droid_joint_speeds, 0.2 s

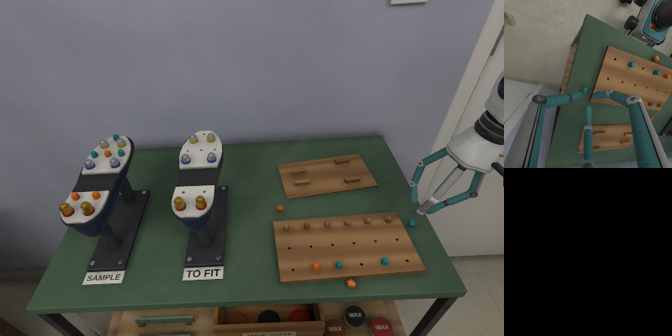R joints 150 89 -115 84 -76 102 101, 516 -513 62, 5 26 -97, 21 94 26, 24, tips 0 -18 200, 16 9 199, -16 10 199. Torso joints 123. Base. Camera 87 -177 590, 74 3 -67, -2 -100 -6

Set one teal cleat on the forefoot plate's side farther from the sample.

[-0.10, 0.05, 0.00, 0.04, -0.02, -0.10, -0.03, 0.86, 0.000, 0.000, 0.000, 0.000, 0.000, 0.000, 0.000, 0.000, 0.000, 0.000, 0.000, 0.000, 0.00]
